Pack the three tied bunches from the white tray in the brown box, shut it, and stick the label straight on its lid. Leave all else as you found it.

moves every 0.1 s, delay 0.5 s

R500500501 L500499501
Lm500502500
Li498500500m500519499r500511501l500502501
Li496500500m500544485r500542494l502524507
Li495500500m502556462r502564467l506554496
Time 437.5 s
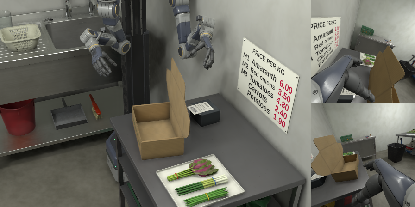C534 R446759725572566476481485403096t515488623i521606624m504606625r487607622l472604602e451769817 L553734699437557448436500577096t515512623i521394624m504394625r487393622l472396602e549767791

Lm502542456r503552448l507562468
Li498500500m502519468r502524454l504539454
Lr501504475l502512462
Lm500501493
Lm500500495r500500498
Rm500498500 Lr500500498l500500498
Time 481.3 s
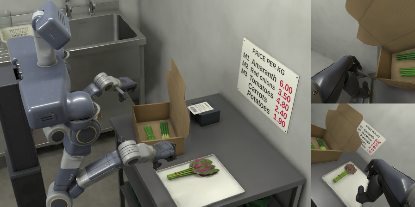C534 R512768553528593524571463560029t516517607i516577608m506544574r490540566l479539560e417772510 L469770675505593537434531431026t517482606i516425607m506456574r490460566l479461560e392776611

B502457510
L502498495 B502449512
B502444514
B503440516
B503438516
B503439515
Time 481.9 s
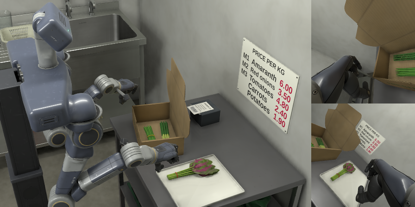C534 R514768550528593524570463561029t516517607i516577608m506544574r490540566l479539560e422772502 L470771671505593536435530430026t517482606i516425607m506456574r490460566l479461560e395776603

B502442514
B502446513
B502452512
B502461510
B501471508
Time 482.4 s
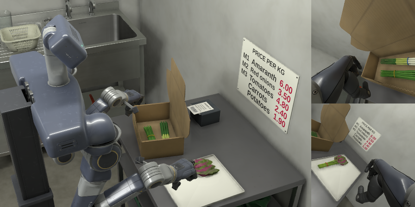C534 R530768525527593526566463565029t516517607i516577608m506544574r490540566l479539560e439772475 L479770643502593537439531427026t517482606i516425607m506456574r490460566l479461560e406776575

B501482505
hold
hold
hold
hold
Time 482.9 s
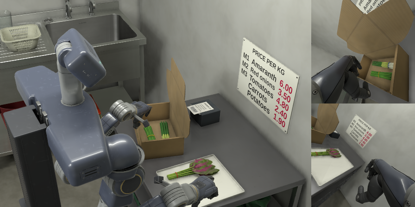C534 R544768505525593528563463568029t516517607i516577608m506544574r490540566l479539560e455772452 L488770621500593537443531424026t517482606i516425607m506456574r490460566l479461560e418776549

hold
hold
hold
hold
hold
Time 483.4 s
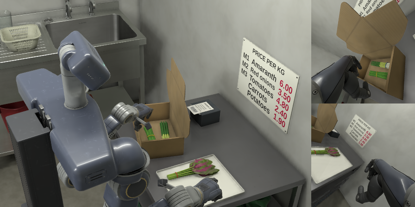C534 R546768503525593528563463568029t516517607i516577608m506544574r490540566l479539560e458772448 L489771619500593537444531423026t517482606i516425607m506456574r490460566l479461560e420776545

L504502492499496499500
L509504483497492498500
L514505475496489497500
L518506471495486497500
L519506469494485497500
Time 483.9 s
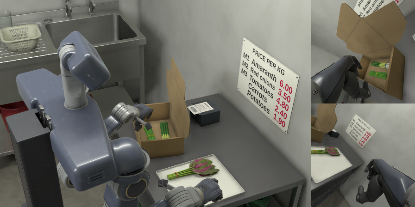C534 R547768503525593528563463568029t516517607i516577608m506544574r490540566l479539560e458772448 L489770618500593537444531423026t517482606i516425607m506456574r490460566l479461560e420776545

L519507469494485496500
L519508471494484496500
L520509473494484497500
L522510476494485497500
L524512479494485496500
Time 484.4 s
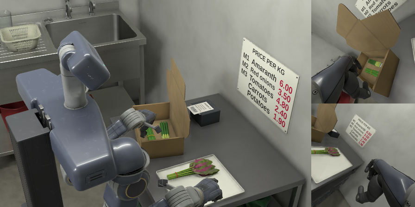C534 R546768503525593528563463568029t516517607i516577608m506544574r490540566l479539560e458772448 L495773608498595532458528414026t517482606i516425607m506456574r490460566l479461560e423776550

L526514483494485496500
L527516487494485496500
L529517492494484496500
L530519496493484496500
L532520498494485496500
